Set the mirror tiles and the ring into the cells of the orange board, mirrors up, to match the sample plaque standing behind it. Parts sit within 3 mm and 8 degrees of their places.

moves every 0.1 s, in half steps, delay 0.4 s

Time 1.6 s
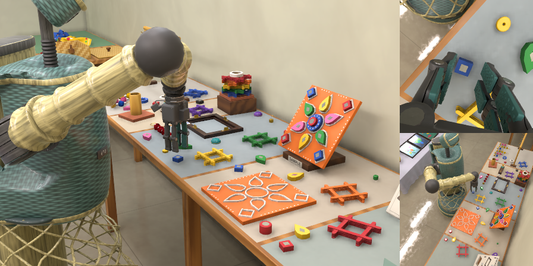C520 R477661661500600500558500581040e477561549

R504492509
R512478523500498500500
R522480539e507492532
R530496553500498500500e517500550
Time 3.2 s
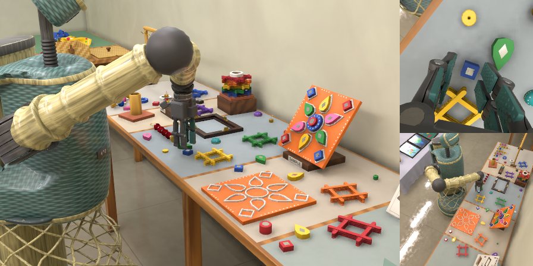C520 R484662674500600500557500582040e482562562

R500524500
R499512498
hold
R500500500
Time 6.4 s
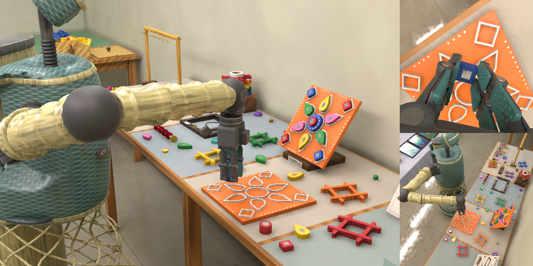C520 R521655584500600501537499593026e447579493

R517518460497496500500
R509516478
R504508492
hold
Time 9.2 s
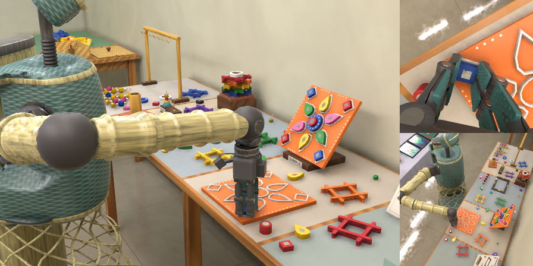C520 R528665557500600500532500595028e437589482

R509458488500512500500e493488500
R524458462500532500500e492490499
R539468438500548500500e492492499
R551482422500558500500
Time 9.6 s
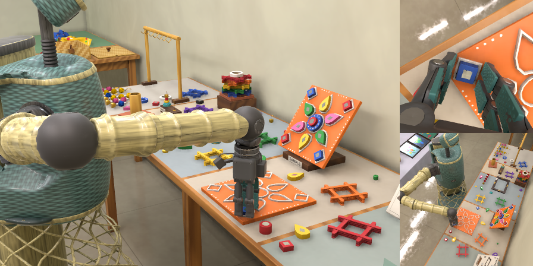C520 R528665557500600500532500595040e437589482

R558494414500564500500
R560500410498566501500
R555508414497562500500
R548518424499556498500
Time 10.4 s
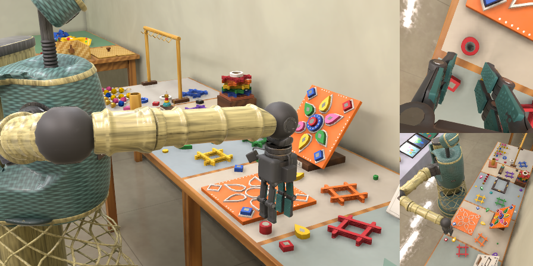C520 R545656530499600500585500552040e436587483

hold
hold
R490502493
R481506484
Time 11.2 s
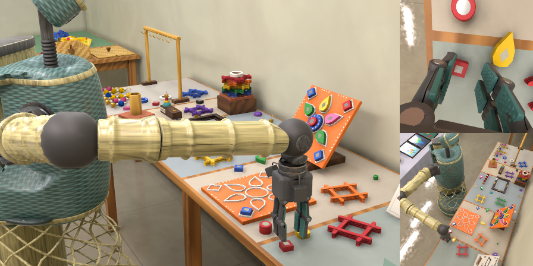C520 R550662521500600500596500527040e438589483

R498510501
hold
hold
hold
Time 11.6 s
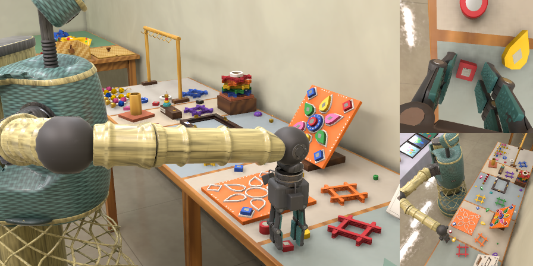C520 R548667519500600500597500526040e436591481

R501500502500500500480
hold
hold
R498498501
R498488501
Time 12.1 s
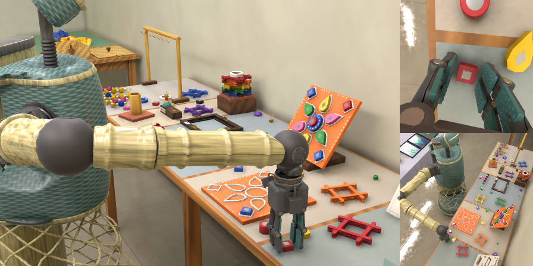C520 R548668519500600500596500526040e436591481

R500470500500500500492
R505452514500504500500
R513444540498514501500
R523450570498524501500
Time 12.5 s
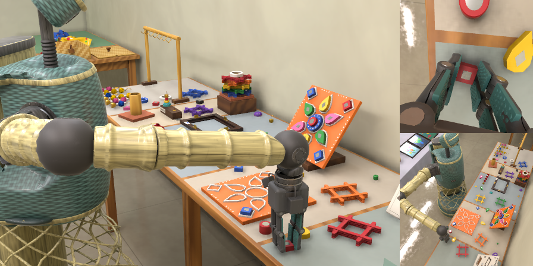C520 R548668519500600500596500526026e436591481

R532468599500528500500
R538486614500530500500e561484552
R539496618500530500500
R539500618500530500500
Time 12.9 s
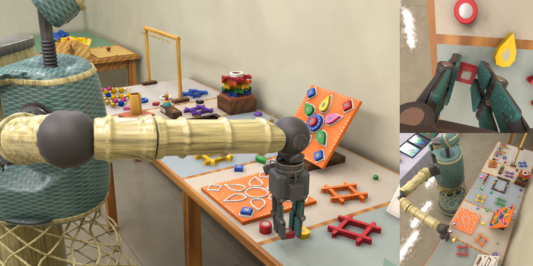C520 R550659523500600500598500522026e438587484

R539502618502530499500
R537506612502530499500
R533514600499528498500
R524520579499522498500
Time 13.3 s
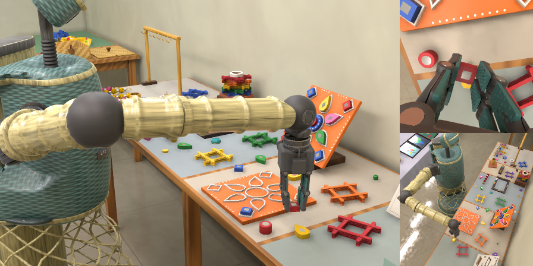C520 R557655546499600500600501499026e451582495

R515524554502514499500
R508518527502508499500
R503508508
hold
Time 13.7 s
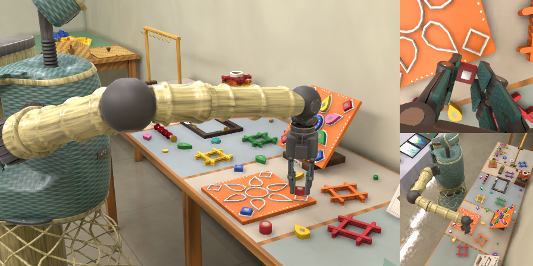C520 R566657570500600500597500477026e464580510

hold
hold
hold
hold
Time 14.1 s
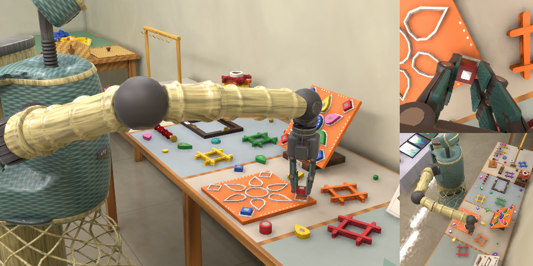C520 R568661578500600500595500469026e469581515

hold
R499500498
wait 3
R501512502500504500500
R501524502
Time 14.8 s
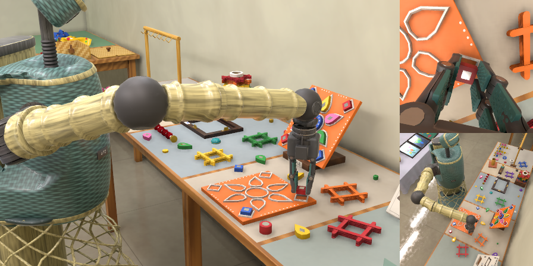C520 R568661578500600500595500470026e469581515

R501524502500502500500
R501516502
R500508503
hold
R500500500
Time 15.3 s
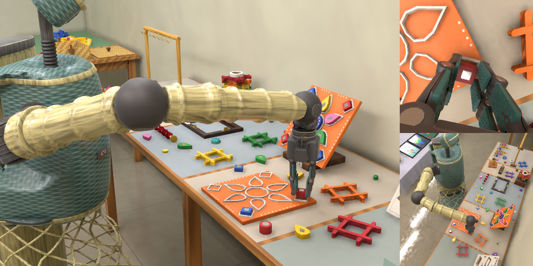C520 R568663578500600500595500468026e469582515

hold
R500500500500500500540
R500500500500500500540
R500500500500500500540
R500500500500500500525
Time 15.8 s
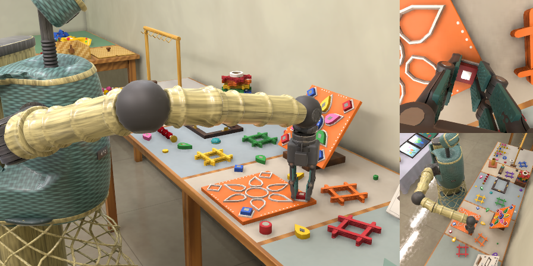C520 R568665578500600500595500468026e469583515

hold
hold
R500496500
R498480501
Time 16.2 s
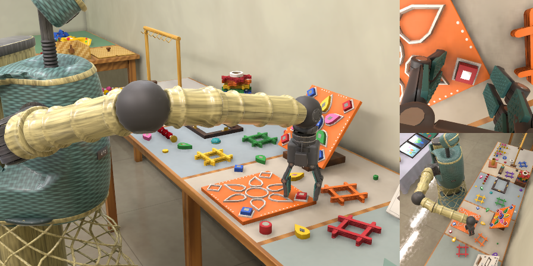C520 R568665578500600500595500468071e469583515

R497460502
R479446508
R456440515
R438434521
R431430524
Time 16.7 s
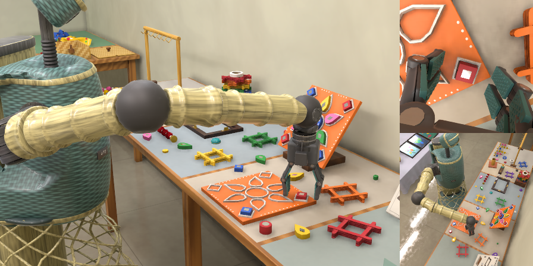C520 R568664578500600500595500468072e469582515

R431434524
R438442521
R453456518
R470470513
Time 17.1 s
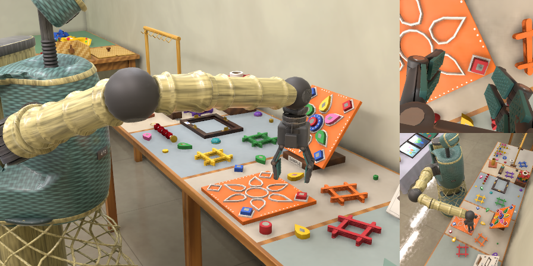C520 R560651581501600500595499468072e463574512

R485486506
hold
hold
hold
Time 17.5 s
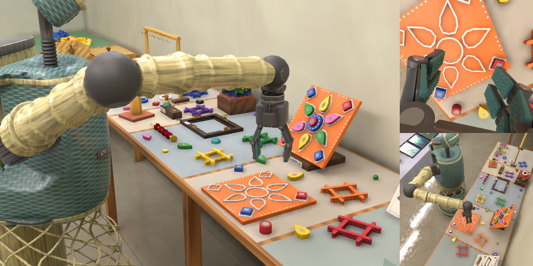C520 R547638585501600500595499468072e455566509

hold
B500500503
B500500509
B500500516
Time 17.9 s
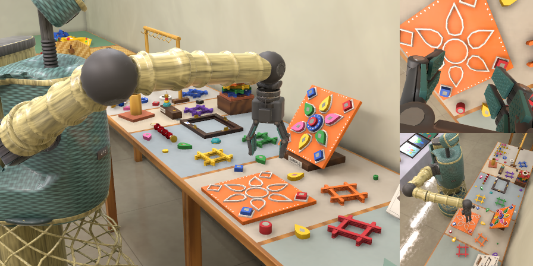C520 R545637586500600500595500468072e454565509

B500500523
R500500503 B500500529
B500500535
B500500541
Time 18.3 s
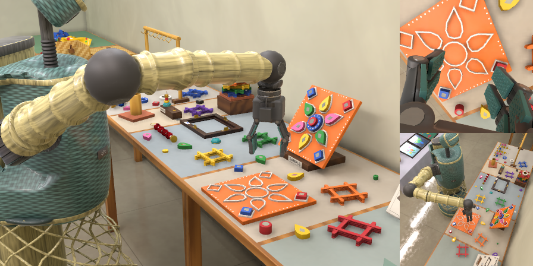C520 R546637589500600500595500469072e456565510

R501498502 B500500546
B500500551
R500500503 B500500557
B500500562
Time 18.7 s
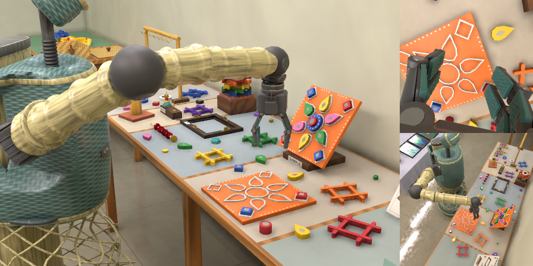C520 R550637606500600500598500479072e467565518

R500500503 B500500566
B500500570
B500500573
R500500503 B500500576
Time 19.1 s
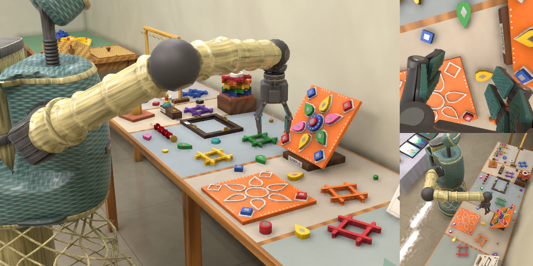C520 R555637636500600500600500495072e486565534

B500500579
B500500581
B500500582
B500500583
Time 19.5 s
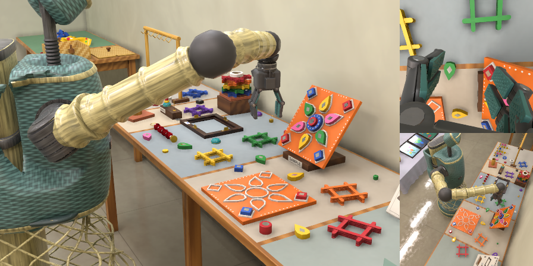C520 R553637676500600500599500517072e508565561

B500500583
B500500583
B500500583
B500500583
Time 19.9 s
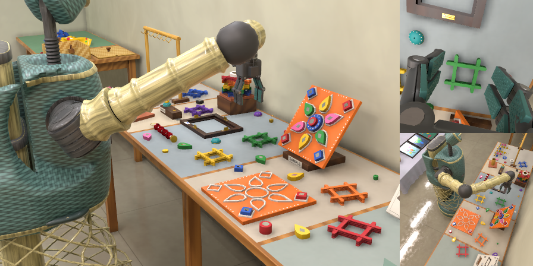C520 R540637720500600500591500541072e525565597

B500500581
B500500578
B500500575
B500500573
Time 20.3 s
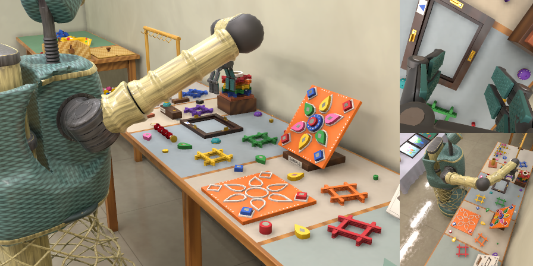C520 R516637760500600500578500562072e532565637

B500500569
B500500565
B500500561
B500500556
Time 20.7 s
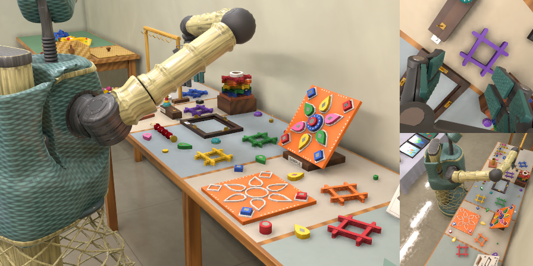C520 R485637790500600500561500579072e530565676

R502498499 B500500551
B500500546
B500500540
B500500534
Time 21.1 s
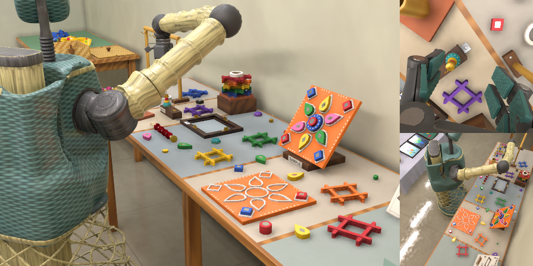C520 R455637809500600500544500590072e521565707

R502500499 B500500528
B500500522
B500500515
R502500499 B500500508
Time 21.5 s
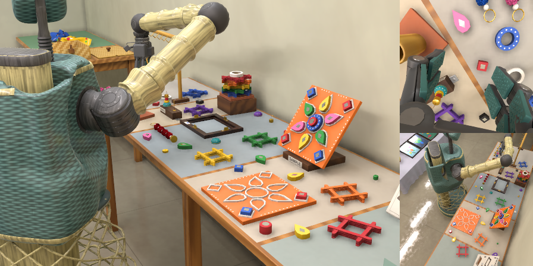C520 R433637819500600500532500595072e511565727

hold
hold
hold
hold
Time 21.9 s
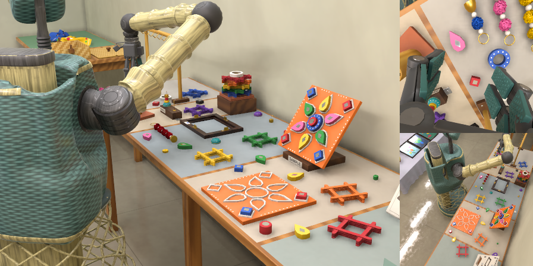C520 R422637822500600500526500597072e505565737

R503520520500510500500
R508542544500522500500
R513564568500532500500
R516576581500538500500
R514574579500538500500
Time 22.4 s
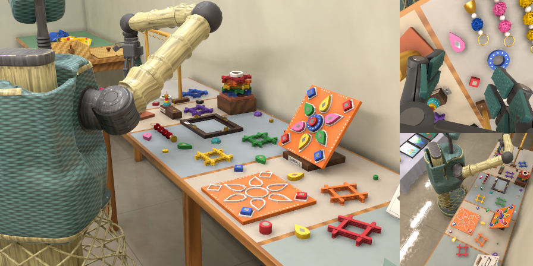C520 R422637822500600500526500597072e505565737

R513568570502536499500
R510554547502528499500
R504540525503518500500
R502520509503508500500
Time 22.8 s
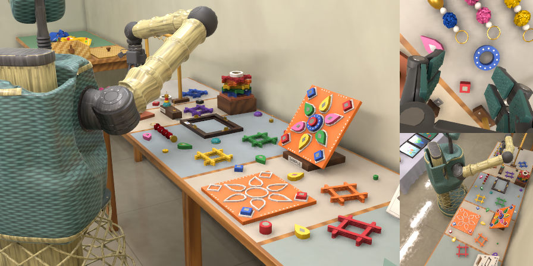C520 R425649836500600499547501588072e500571745

R501506502
R497500500
hold
hold
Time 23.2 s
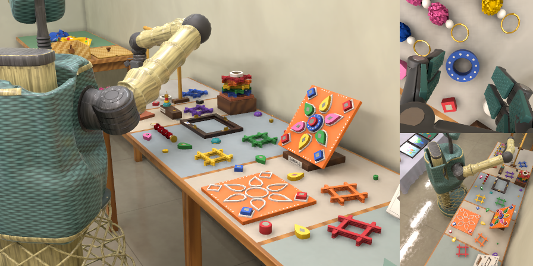C520 R427662847500600499564501576072e495578752

R502498499
R501500494
R500506487
R499512486
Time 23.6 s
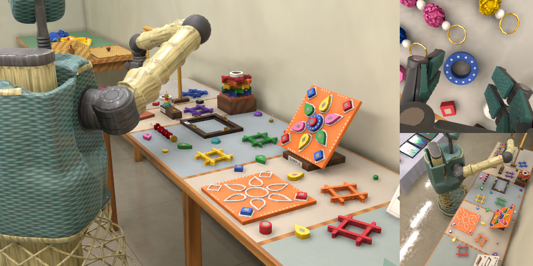C520 R427663847500600500565500576072e495578752

R500520493
R499526498
R499524498
R499516498
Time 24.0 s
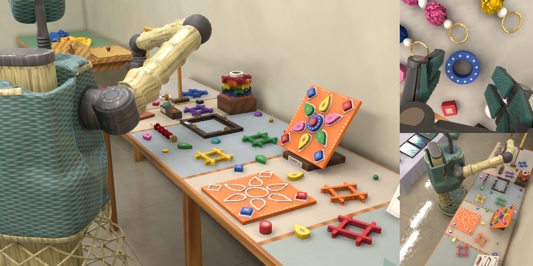C520 R427663846500600500565500576072e495578751

hold
hold
hold
hold
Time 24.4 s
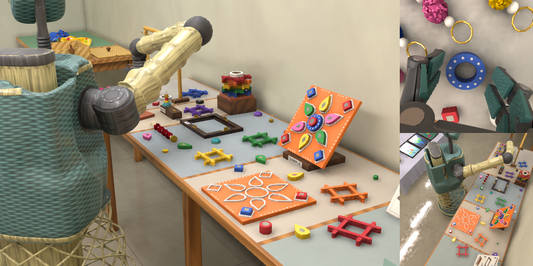C520 R427668845500600500565500576072e496580752

hold
R498500501
hold
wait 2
R499498498500500500478
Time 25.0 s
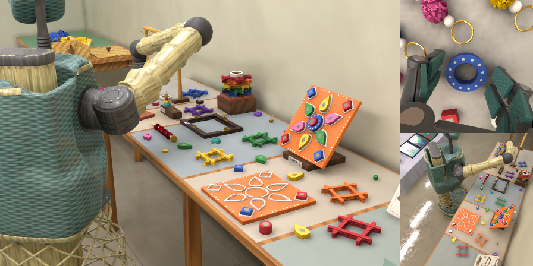C520 R427669845500600500565500576072e496580752

hold
hold
hold
R500490500
R500472500500500500493
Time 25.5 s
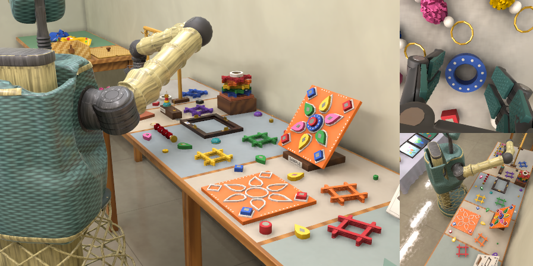C520 R427669845500600500565500576068e496580752

R496450491500500500504
R492434473
R487424452
R482420433
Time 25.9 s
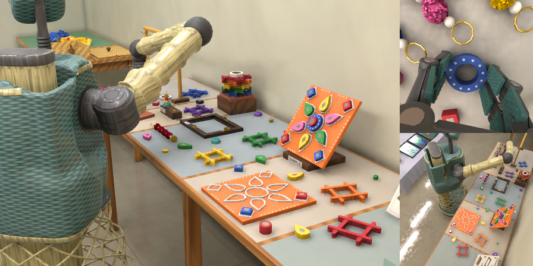C520 R427668845500600500565500576055e496580752

R479422426
R480426430
R484440442
R489458458
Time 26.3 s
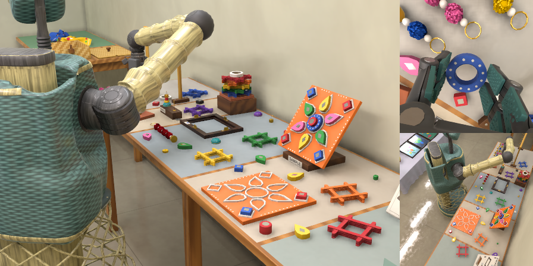C520 R426655839500600500565500576055e498572747

R492476476
R496490491
hold
hold
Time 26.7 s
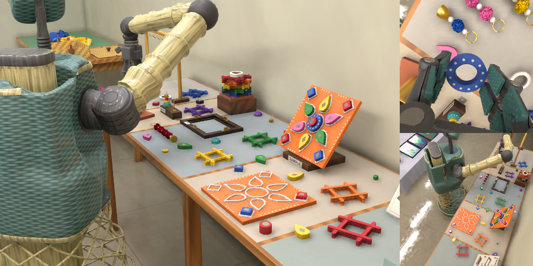C520 R422639824500600501565499576055e502562737

hold
hold
B500500499
B500500495
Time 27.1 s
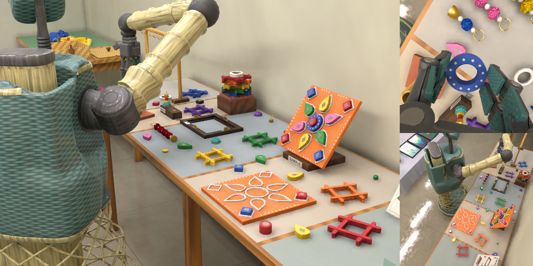C520 R421636821500600500565500576055e502560736

B500500488
B500500481
B500500474
R502500499 B500500468
B500500462
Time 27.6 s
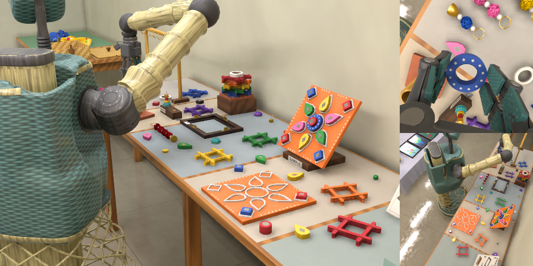C520 R422636820500600500566500575055e503560735

R502498499 B500500456
B500500451
B500500446
R500500500 B500500441
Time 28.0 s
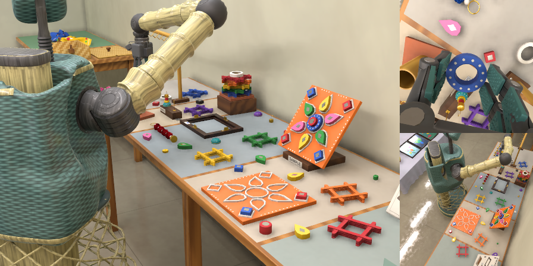C520 R437636815500600500572500569055e509560725

B500500436
R502498499500502500500 B500500432
B500500428
B500500425
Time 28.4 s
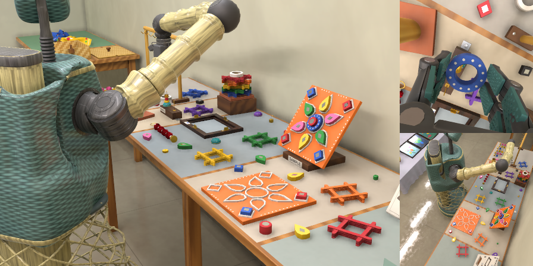C520 R463636803500600500582500557055e519560704

B500500423
B500500421
B500500419
B500500417
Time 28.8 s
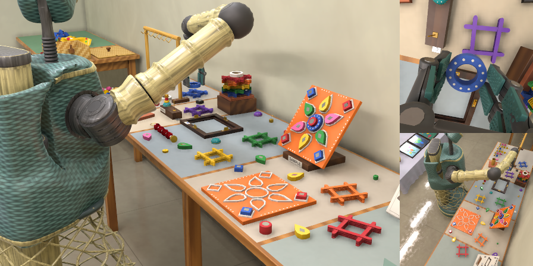C520 R494636780500600500593500538055e528560672

R499500498 B500500416
B500500416
B500500416
B500500417
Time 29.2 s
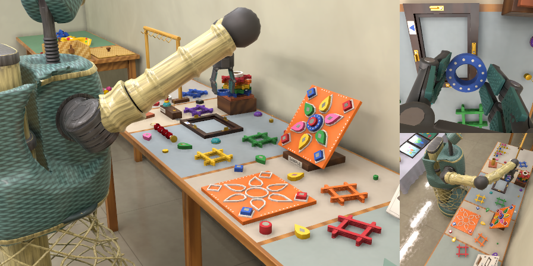C520 R523636747500600500599500514055e529560634

B500500419
R498498501499500498500 B500500421
B500500423
B500500425
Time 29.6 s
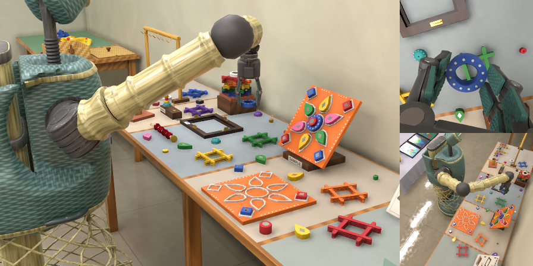C520 R544636705500600500599500488055e521560594

B500500429
B500500433
R500500503 B500500437
B500500442
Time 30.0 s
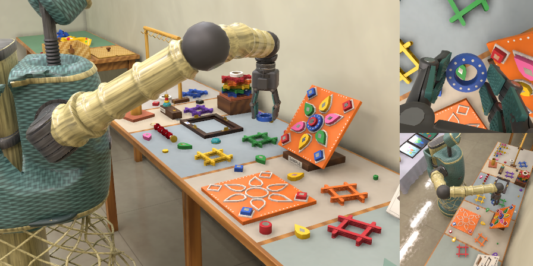C520 R553636662500600500594500465055e504560560

B500500446
B500500451
B500500457
B500500463
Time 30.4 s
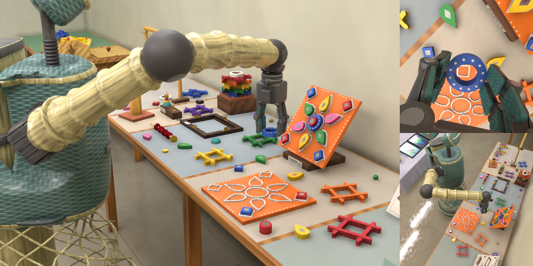C520 R552636626500600500585500447055e483560535

R501500504 B500500469
B500500475
B500500482
R502498503500498500500 B500500489
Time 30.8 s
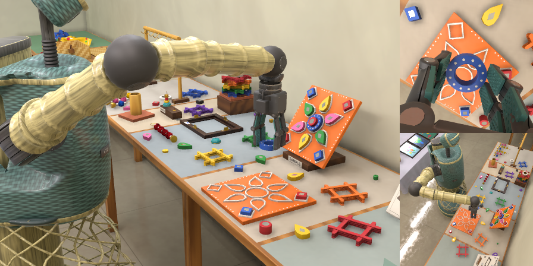C520 R547636600500600500576500435055e465560519

B500500495
R500500503
hold
hold
